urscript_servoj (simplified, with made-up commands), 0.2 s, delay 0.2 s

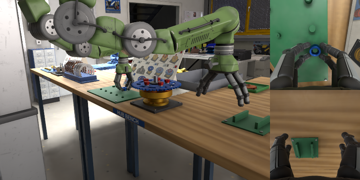R joints 28 -15 77 43 131 133 22, 459 -402 961, 0 -1 -100, 16 99 -1, 126, tips 19 -81 143, 18 80 143, -18 81 143, -18 -81 143. L joints 4 22 26 47 39 -117 -163, 600 239 874, -1 1 -100, 95 -30 -1, 24, tips 18 20 147, 18 -20 147, -18 -20 147, -18 20 146. Torso joints 791. Base. Camera -272 -695 1183, 70 67 -25, 69 -72 -3
right: servoj([0.4941, -0.2575, 1.3489, 0.7449, 2.2875, 2.3139, 0.3894])
right: rq_move(0)
right: set_thumb([0.019, -0.081, 0.143])
right: set_index([0.018, 0.080, 0.143])
right: set_middle([-0.018, 0.081, 0.143])
right: set_ring([-0.018, -0.081, 0.143])
left: servoj([0.0767, 0.3873, 0.4532, 0.8189, 0.6768, -2.0434, -2.8412])
left: rq_move(206)
left: set_thumb([0.018, 0.020, 0.147])
left: set_index([0.018, -0.020, 0.147])
left: set_middle([-0.018, -0.020, 0.147])
left: set_ring([-0.018, 0.020, 0.146])
set_torso([0.791])
set_base([0.000, 0.000, 0.0000])

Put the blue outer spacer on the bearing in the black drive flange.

right: set_index([0.018, 0.081, 0.142])
right: set_ring([-0.018, -0.080, 0.143])
left: servoj([0.0772, 0.3875, 0.4522, 0.8198, 0.6741, -2.0390, -2.8438])
left: rq_move(225)
left: set_thumb([0.018, 0.015, 0.147])
left: set_index([0.018, -0.015, 0.147])
left: set_middle([-0.018, -0.015, 0.147])
left: set_ring([-0.018, 0.015, 0.146])
